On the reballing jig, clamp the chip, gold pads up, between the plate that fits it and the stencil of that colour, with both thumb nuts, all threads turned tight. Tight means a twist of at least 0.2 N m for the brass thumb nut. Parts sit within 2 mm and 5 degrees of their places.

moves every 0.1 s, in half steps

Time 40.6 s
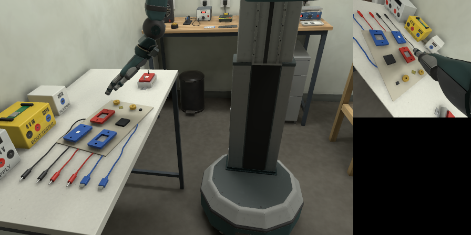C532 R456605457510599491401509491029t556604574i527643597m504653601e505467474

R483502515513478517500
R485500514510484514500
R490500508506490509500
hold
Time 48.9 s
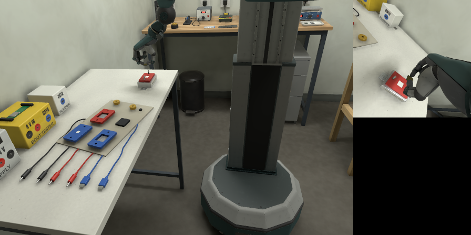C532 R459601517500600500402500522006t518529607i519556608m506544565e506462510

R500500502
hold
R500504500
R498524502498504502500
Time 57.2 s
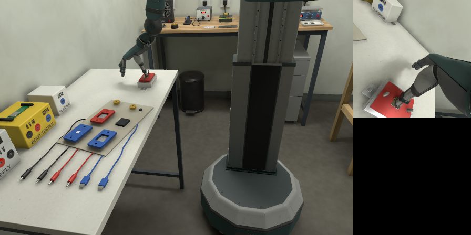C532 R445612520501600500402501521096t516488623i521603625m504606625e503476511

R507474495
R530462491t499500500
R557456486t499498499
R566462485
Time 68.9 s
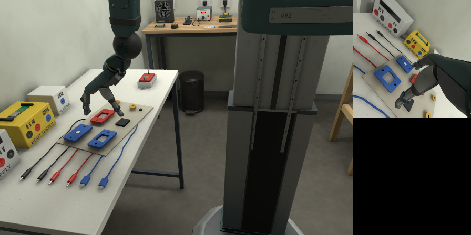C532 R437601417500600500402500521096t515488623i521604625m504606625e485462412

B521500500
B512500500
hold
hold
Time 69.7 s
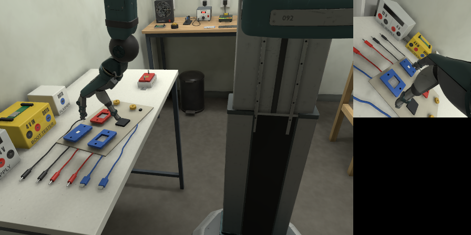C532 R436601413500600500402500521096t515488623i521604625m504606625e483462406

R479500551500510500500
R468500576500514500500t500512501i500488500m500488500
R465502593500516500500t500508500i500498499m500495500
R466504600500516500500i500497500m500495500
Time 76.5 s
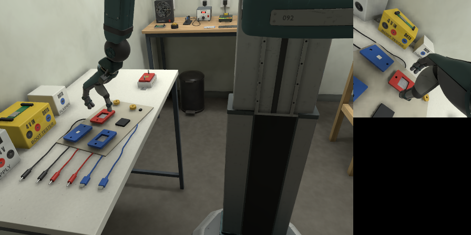C532 R426610442500600500407500538066t515506625i521587625m504587626e484475422

R498538502
R500530500
R500524498
R500512500
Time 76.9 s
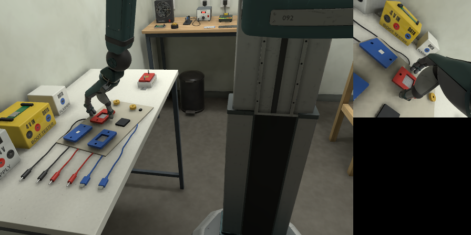C532 R426616442500600500407500538066t515506625i521587625m504587626e483482422

hold
hold
R500500500
Rt500505500i500495500m500495500
hold
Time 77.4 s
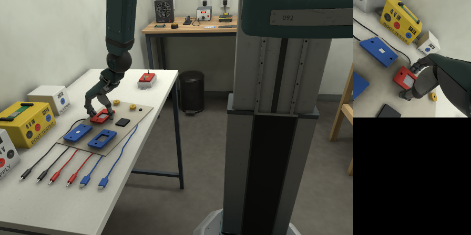C532 R426617442500600500407500538065t515507625i521586625m504587626e483483422

Ri500495500m500495500
Rt500504500i500495500m500495500
Rt500504500i500495500m500495500
Ri500495500m500495500
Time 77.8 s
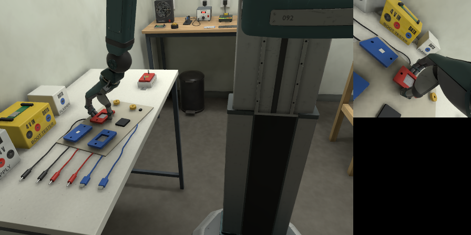C532 R425617442500600500407500538053t515512625i521580625m504580626e483482422

Rt500504500i500501500m500499500
Rt500504500i500501500
Rt500503500i500497500m500498500
Rt500505499i500493499m500495499
R500496500t500506499i499492499m500494499
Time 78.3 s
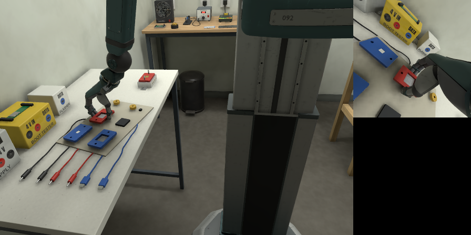C532 R425617442500600500407500538049t515515624i521579625m504579626e483482422

R500480498t500508499i499492499m500494499
R501462496t500510499i500492500
R502452490500500500500t501512499m500495499
R504450480500498500500t501514498i500492499m500495499
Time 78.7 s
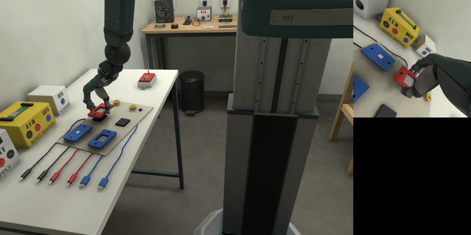C532 R426609440500600500407500538047t515514624i521577626m504577625e484476421

R510458457500492500500t501516498i499491499m500494499
R514466433500488500500t501517497i499490498
R521476418500486500500
R524484411500484500500t501518497i500488498m500493498
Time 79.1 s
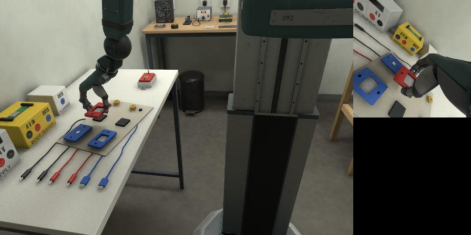C532 R429603426500600500404500529047t515515624i521577625m504577626e484467415

R528488412500484500500t501519497m500492498
R529488420500486500500
R523490437498488498500t501521496i500486497
R516494456498492498500
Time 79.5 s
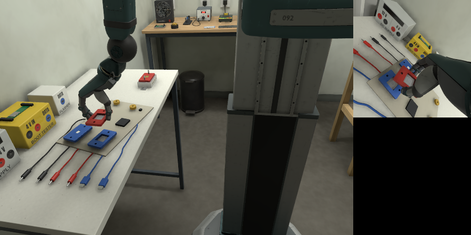C532 R435601412500600500402500520046t515515624i521576625m504577625e483463406

R508498477
hold
hold
hold
B498500500
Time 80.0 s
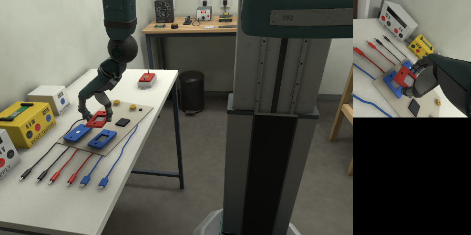C532 R435601410500600500402500519046t515515624i522576625m504577625e483462405

B492500500
B482500500
B472500500
R501498504 B463500500
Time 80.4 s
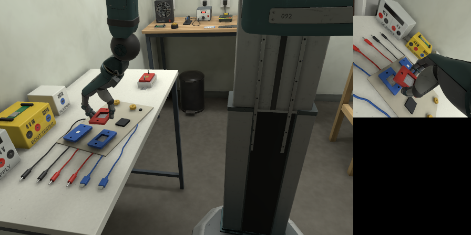C532 R437601416500600500402500519046t515515624i522576625m504577625e485462411

B455500500
B448500500
B441500500
B436500500
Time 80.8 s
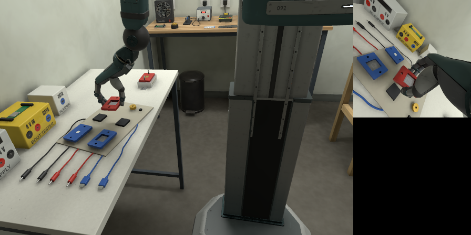C532 R441600437500600500402500519046t515515624i522576625m504577625e489462432

B432500500
B430500500
B429500500
B429500500
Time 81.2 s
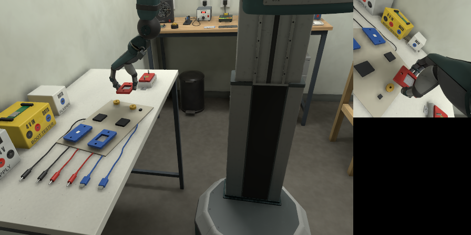C532 R448600466500600500402500519046t515515624i522576625m504577625e496462461

B431500501
B434500501
B438500500
B443500500
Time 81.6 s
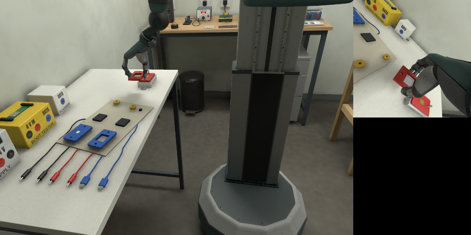C532 R454600494500600500402500519046t515515624i522576625m504577625e502462488

B449500500
B457500500
B466500500
B475500500
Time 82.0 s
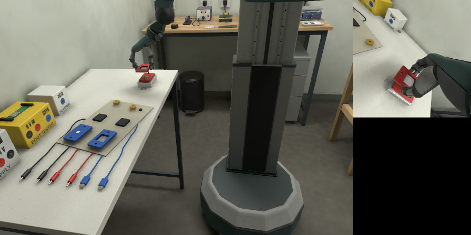C532 R458600512500600500402500519046t515515624i522576625m504577625e506462507

B484500500
B493500500
hold
hold
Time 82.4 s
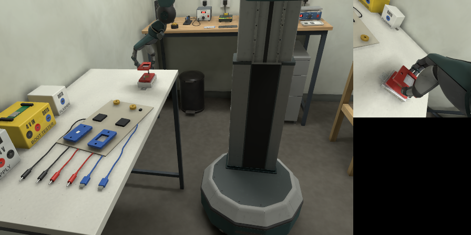C532 R459600516500600500402500519046t515515624i522576625m504577625e507462511

hold
hold
R500512500
R498524498
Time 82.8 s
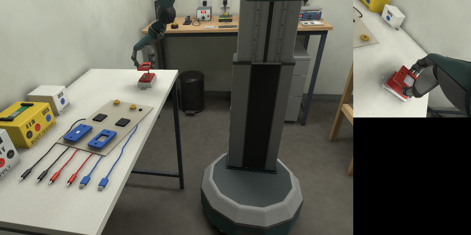C532 R459601516500600500402500519046t515515624i522576625m504577625e506463511

R498526498
R500520500
R502510500
hold
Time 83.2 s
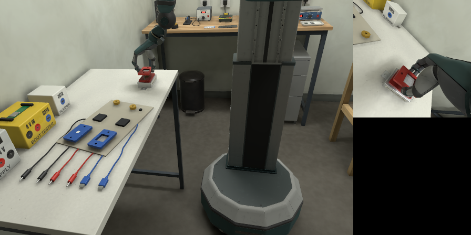C532 R459606516500600500402500519046t515515624i522576625m504577625e505467511

hold
hold
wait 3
R500502500
R498504500
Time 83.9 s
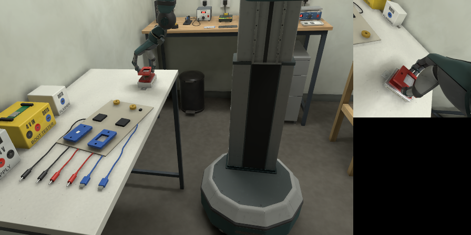C532 R459606516500600500402500519046t515515624i522576625m504577625e505467511

R498508500
R500508500
R500510500
R500510500
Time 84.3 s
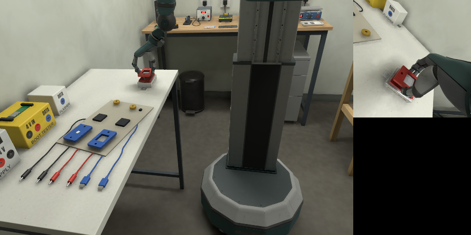C532 R459608516500600500402500519046t515515624i522576625m504577625e504469511

R500512500
R500512500
R500510500
R500510500
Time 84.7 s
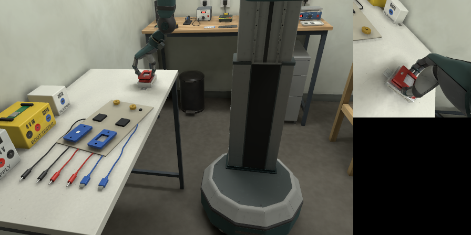C532 R459610516500600500402500519046t515515624i522576625m504577625e504471511

R500508500
R500504500
hold
hold
Rt501511499i499493499m500496499
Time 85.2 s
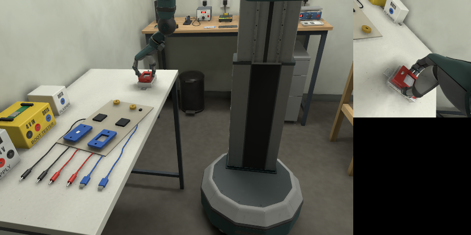C532 R459611516500600500402500519046t515515624i522576625m504577625e504472511

Rt500499500i500499500m500499500
Rt500498500i500502500m500502500
Rt500496500i500504500m500505500
Rt500493500i500510500m500510500
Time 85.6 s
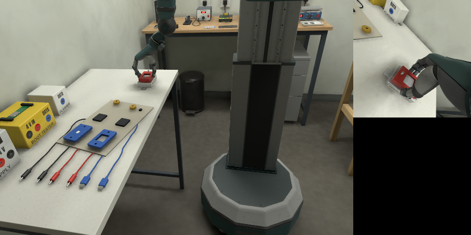C532 R458611516500600500402500519053t515511624i521579625m504580626e504472511

hold
Rt500497500m500505500
Ri500501500
R500494500
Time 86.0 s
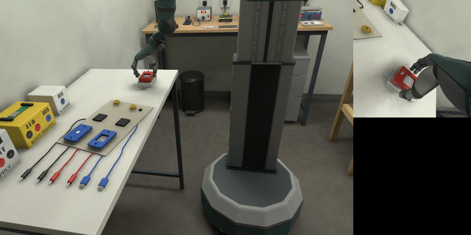C532 R459611516500600500402500519064t515507624i521586625m504587626e504472511

R500484498
R500474498
R502466500
R500460500
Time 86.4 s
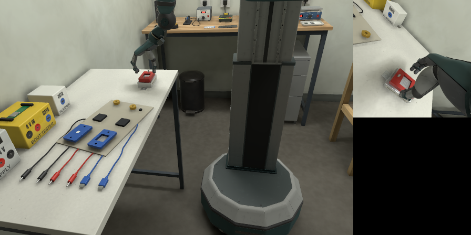C532 R459605516500600500402500519064t515507624i521586625m504587626e505467511

R500462500
R500472500
R500486500
hold
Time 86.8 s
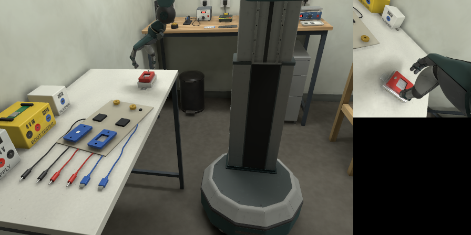C532 R459600516500600500402500519064t515507624i521586625m504587626e507462511

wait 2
Ri499501500m500499499
Rt500495501i498506501m500488496
Rt500489500i496513500m501466479
Rt500484499i495516499m502461462
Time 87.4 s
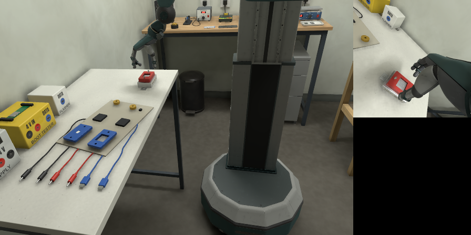C532 R459600516500600500402500519064t515500625i518596626m504563614e507462511

Rt500485498i496513498m502471459
hold
hold
Rm500499494
